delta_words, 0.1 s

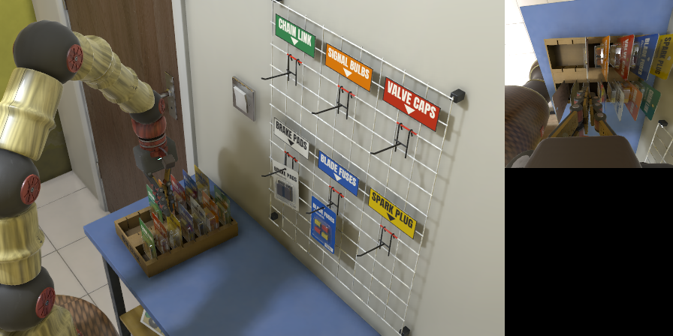R -224 1116 1207, 9 98 -15, 83 0 56, 0. Base. Camera 1249, -1 64 77, 100 1 0

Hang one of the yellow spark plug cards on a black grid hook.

R up 6 away 1 tipaway 0 close 1 B500500500
